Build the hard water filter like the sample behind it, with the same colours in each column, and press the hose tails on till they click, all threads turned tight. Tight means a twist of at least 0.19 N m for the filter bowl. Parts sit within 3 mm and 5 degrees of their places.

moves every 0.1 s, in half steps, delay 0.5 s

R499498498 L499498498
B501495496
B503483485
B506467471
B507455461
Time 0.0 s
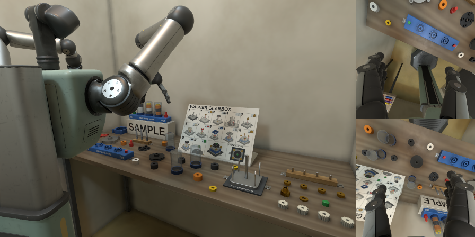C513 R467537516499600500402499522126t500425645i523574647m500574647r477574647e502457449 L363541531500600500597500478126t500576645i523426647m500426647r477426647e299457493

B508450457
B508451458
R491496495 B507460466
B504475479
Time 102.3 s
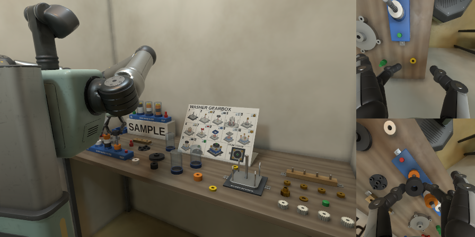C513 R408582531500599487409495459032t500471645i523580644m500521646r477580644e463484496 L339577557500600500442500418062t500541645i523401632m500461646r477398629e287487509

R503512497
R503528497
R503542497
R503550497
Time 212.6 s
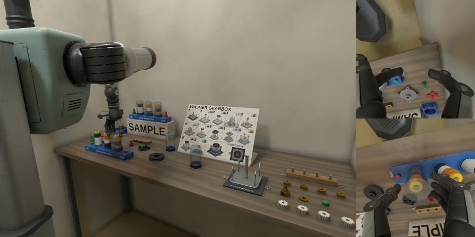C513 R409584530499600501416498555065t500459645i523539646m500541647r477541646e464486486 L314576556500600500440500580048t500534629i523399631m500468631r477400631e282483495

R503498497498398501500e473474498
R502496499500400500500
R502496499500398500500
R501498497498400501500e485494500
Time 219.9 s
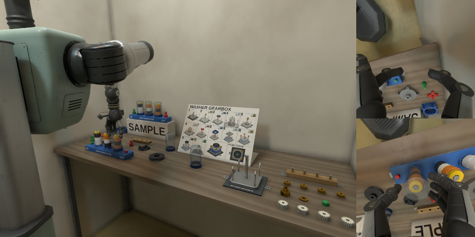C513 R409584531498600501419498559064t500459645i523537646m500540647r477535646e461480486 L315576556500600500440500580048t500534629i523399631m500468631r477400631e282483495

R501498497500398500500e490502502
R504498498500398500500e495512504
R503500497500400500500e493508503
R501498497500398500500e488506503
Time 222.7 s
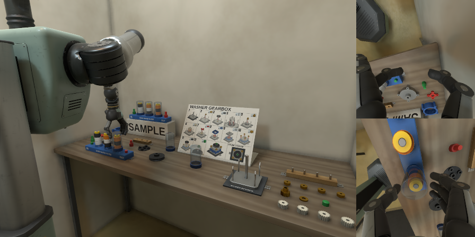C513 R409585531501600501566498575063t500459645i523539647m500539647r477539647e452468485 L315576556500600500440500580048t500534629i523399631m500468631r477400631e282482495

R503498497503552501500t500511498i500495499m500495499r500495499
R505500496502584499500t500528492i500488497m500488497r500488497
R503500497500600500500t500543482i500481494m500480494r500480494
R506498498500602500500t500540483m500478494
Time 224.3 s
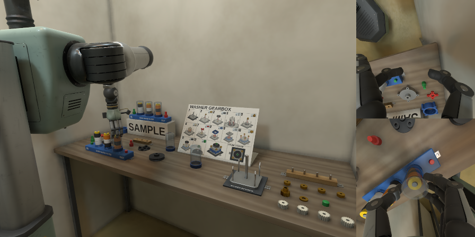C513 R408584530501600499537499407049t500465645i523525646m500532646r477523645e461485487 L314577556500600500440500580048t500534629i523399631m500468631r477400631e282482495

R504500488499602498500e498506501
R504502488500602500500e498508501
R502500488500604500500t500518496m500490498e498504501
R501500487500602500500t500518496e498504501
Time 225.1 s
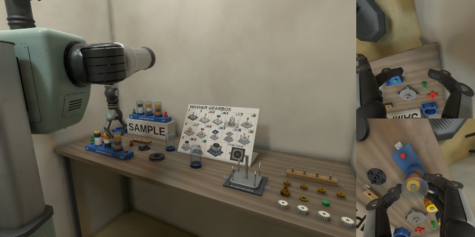C513 R408585531498600500408498460050t500465645i523525645m500532647r477523645e463486487 L315576556500600500440500580048t500534629i523399631m500468631r477400631e281483494

R496500491500600500500e490504502
R497500493500600500500t500513497e490500502
R498500494500600500500e490500502
R498500494500592500500
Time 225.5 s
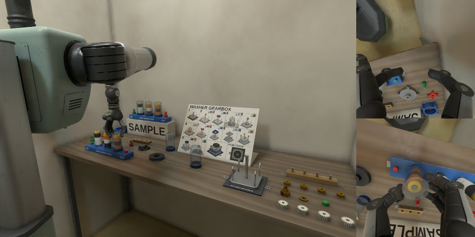C513 R409585531498600501407498536049t500466645i523526646m500533647r477524646e464486487 L315577556500600500440500580048t500534629i523399631m500468631r477400631e282482494

R498500496500558500500
R498500496500522500500
hold
hold
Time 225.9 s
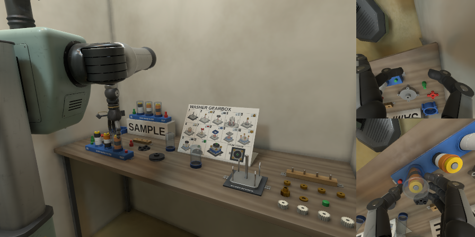C513 R409585531499600502458498591049t500467645i523527646m500534647r477524645e463486487 L315576556500600500440500580048t500534629i523399631m500468631r477400631e282483494

R498500496500496500500t500509498i500497500m500491499r500498500
R498500496500494500500t500503500i500499500m500497500r500499500
R497500497500488500500t500499500i500501500m500501500r500501500
R498500496498476501500
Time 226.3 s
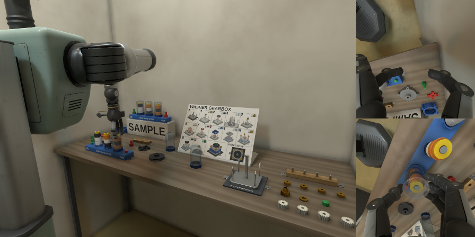C513 R409585531500600502493498600049t500467645i523527646m500534647r477524645e463488487 L315576556500600500440500580048t500534629i523399631m500468631r477400631e282483495

R498500494498444501500t500499500i500501500m500501500r500501500
R498498494500414500500i500501500r500501500e491478499
R500496496501400502500t500497500i500503500m500503500r500503500
R502498495498398501500t500493500i500509500m500506500r500510500e488472498
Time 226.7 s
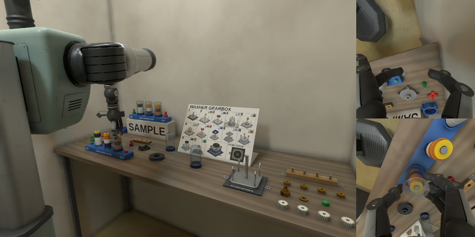C513 R409585531500600502491498600051t500466645i523527646m500534647r477525646e463488487 L315576556500600500440500580048t500534629i523399631m500468631r477400631e282483495

R502498495498400501500t500493500i500510501r500515501
R503496497500398500500t500496500m500503500r500512501
R503498497500398500500t500499500m500499500r500505501e478472499
R504498498500398500500
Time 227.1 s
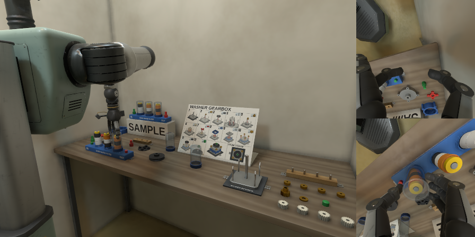C513 R408585531499600502445498584054t500464645i523528646m500536647r477526646e462485487 L315576556500600500440500580048t500534629i523399631m500468631r477400631e282483495

R504498498500400500500r500499500
R504498498498400501500
R504498498498400501500e483494501
R501498497500398500500e490504502
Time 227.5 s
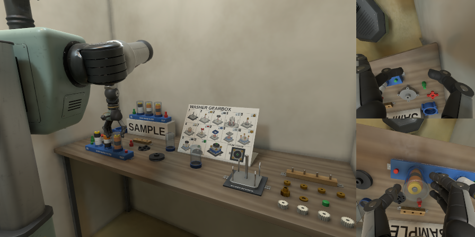C513 R408585530498600500402498522064t500459645i523538647m500541647r477540647e461479486 L314576556500600500440500580048t500534629i523399631m500468631r477400631e282483495

R501498497500398500500e491510504
R501498497500400500500e488504503
R501498497500398500500e490504502
R501498497500398500500e493510503
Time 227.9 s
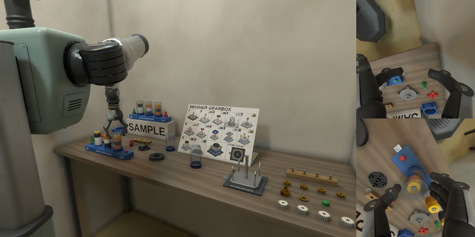C513 R409585530498600498415498448063t500459645i523538647m500539647r477539647e456473485 L315576556500600500440500580048t500534629i523399631m500468631r477400631e282483495

R501498497500400500500
R503498497500398500500e487498501
R501498497500398500500e494508502
R501500497498398501500e497512503
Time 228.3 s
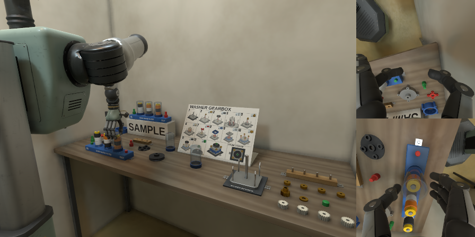C513 R409585530499600498476498403063t500459645i523538647m500539647r477539647e455473486 L315576556500600500440500580048t500534629i523399631m500468631r477400631e282482495

R501498497500398500500e492502501
R503498497500398500500e494500500
R503498497500396500500e496504502
R501498497500398500500e496502502
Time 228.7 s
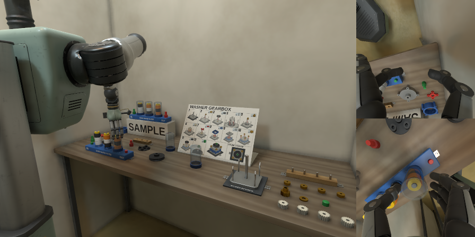C513 R409585530501600498550498413063t500459645i523538647m500539647r477539647e454472485 L315576556500600500440500580048t500534629i523399631m500468631r477400631e282483495

R500498496500400500500e496502502
R500498496500398500500
R501498497500398500500
R502498499500406500500
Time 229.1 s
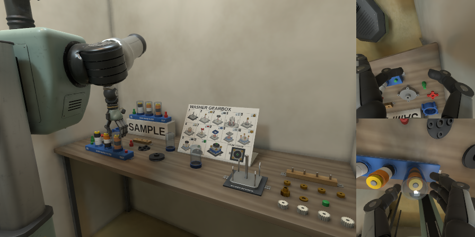C513 R409585530502600499596498473063t500459645i523538647m500539647r477539647e454473486 L315576556500600500440500580048t500534629i523399631m500468631r477400631e282483495

R503498497500442500500
R503498497500482500500
hold
R502498499500500500500
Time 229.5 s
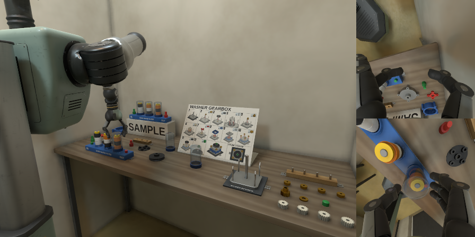C513 R409585530502600501588498548063t500459645i523538647m500539647r477539647e453471485 L315576556500600500440500580048t500534629i523399631m500468631r477400631e282482495

R501498497
hold
hold
hold
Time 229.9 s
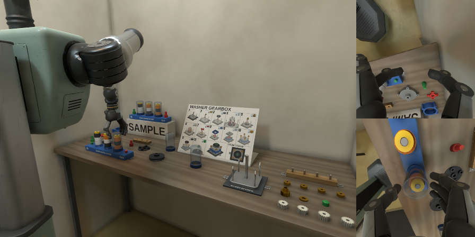C513 R409585530501600502566498575063t500459645i523538647m500539647r477539647e451467484 L315576556500600500440500580048t500534629i523399631m500468631r477400631e282482495

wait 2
R501498497500502500500t500504500i500496500m500496500r500496500
Rt500505500i500495500m500495500r500495500
R500500496500502500500t500505500i500495500m500495500r500495500
R501500497500504500500t500505500i500495500m500495500r500495500
R501498497500510500500t500505500i500495500m500499500r500495500
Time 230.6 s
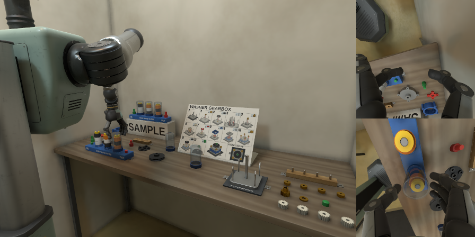C513 R409585530501600502566498575063t500459645i523538647m500539647r477539647e451467484 L315576556500600500440500580048t500534629i523399631m500468631r477400631e282482495

R500498496500520500500t500502500i500499500r500499500
R501498497500552500500t500512498i500495499m500493499r500495499
R503498497501584502500t500527491i500487496m500484496r500487496
R503500497503596501500t500537483i500480494m500477494r500480494
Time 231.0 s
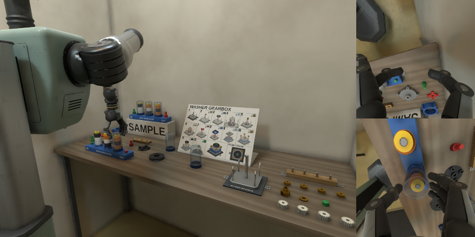C513 R409585530502600502567498574055t500463645i523534647m500536647r477535647e451468484 L315576556500600500440500580048t500534629i523399631m500468631r477400631e282482495

R506500498502600499500t500531488i500485496m500479495r500487497
R506498498500604500500t500527490i500486497m500480496r500492499
R507498497500604500500t500521494i500489498m500484497r500495500
R508500494500600500500t500517496i500491499m500486498r500497500
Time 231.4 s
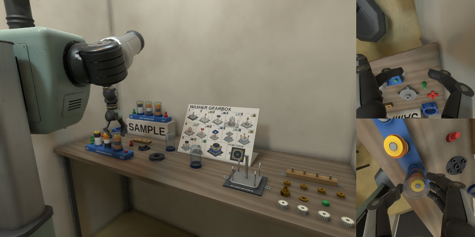C513 R408585530502600501586498551050t500468645i523530646m500535647r477530646e452469485 L315576556500600500440500580048t500534629i523399631m500468631r477400631e282482495

R508500494500600500500t500514497i500493499m500488498r500499500
R508500492499600498500t500512497i500495499m500490498r500501500
R508500492499600498500t500511498i500498500m500491499r500502501
R508500492501602497500t500510498i500499500m500492499r500503501
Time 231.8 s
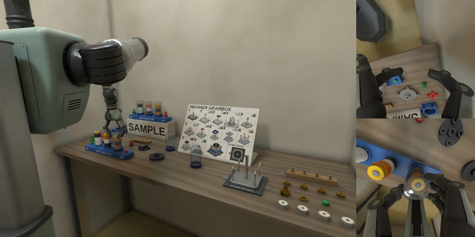C513 R408585530502600500597498478048t500469644i523528646m500535647r477524645e456476486 L314576556500600500440500580048t500534629i523399631m500468631r477400631e282482495

R509500490502600499500t500511498m500493499r500501500e504514500
R509502490500600500500r500499500e500504500
R507502491499600498500t500513497m500493499e498502501
R507500491499602498500t500516497i500496499r500498500e503510501
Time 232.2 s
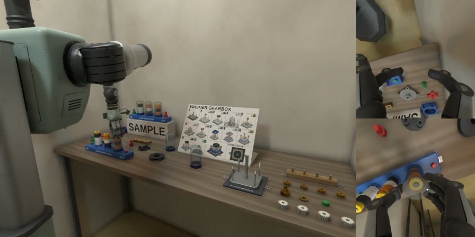C513 R408585531501600498555498417049t500467645i523527646m500533647r477524645e459483487 L314576556500600500440500580048t500534629i523399631m500468631r477400631e282482495

R506500489500598500500t500515497e506504500
R506502489500600500500t500514497i500497499e506504500
R505502487500602500500t500513497i500499499e500502500
R505500487500602500500t500511498i500499500m500494499r500500499e500502500
